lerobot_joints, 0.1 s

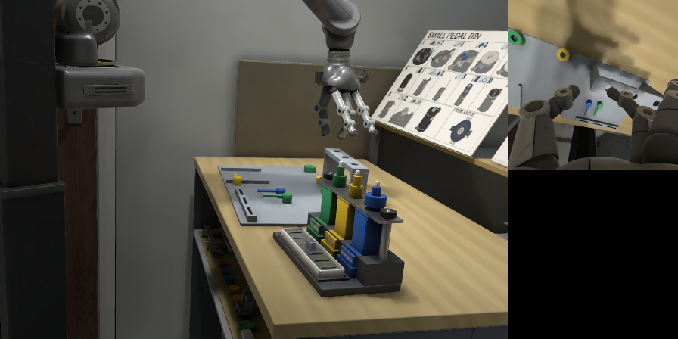R joints 13 44 -8 87 -11 57 67, 644 -213 1004, -1 -4 -100, -24 -97 4, 49, tips 0 -37 176, 30 124 157, 0 35 178, -30 124 157. Torso joints 865. Base. Camera -450 -1146 1234, 64 73 -24, 76 -65 6
{"j1.pos": 13.1, "j2.pos": 43.7, "j3.pos": -8.4, "j4.pos": 87.0, "j5.pos": -11.0, "j6.pos": 57.5, "j7.pos": 66.6, "grip.pos": 32, "thumb_x.pos": 0.0, "thumb_y.pos": -37.3, "thumb_z.pos": 175.9, "index_x.pos": 30.3, "index_y.pos": 124.5, "index_z.pos": 157.2, "middle_x.pos": 0.0, "middle_y.pos": 35.3, "middle_z.pos": 178.0, "ring_x.pos": -30.3, "ring_y.pos": 124.4, "ring_z.pos": 157.3, "t1.pos": 865.4, "forward.pos": 0.0, "left.pos": 0.0, "turn_left.pos": 0.0}

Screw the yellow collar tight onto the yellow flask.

{"j1.pos": 11.3, "j2.pos": 47.8, "j3.pos": -4.5, "j4.pos": 82.7, "j5.pos": -14.3, "j6.pos": 56.6, "j7.pos": 62.8, "grip.pos": 32, "thumb_x.pos": 0.0, "thumb_y.pos": -37.6, "thumb_z.pos": 175.9, "index_x.pos": 30.3, "index_y.pos": 124.2, "index_z.pos": 157.4, "middle_x.pos": 0.0, "middle_y.pos": 35.4, "middle_z.pos": 178.0, "ring_x.pos": -30.3, "ring_y.pos": 124.2, "ring_z.pos": 157.6, "t1.pos": 866.5, "forward.pos": -0.2, "left.pos": 0.0, "turn_left.pos": 0.0}
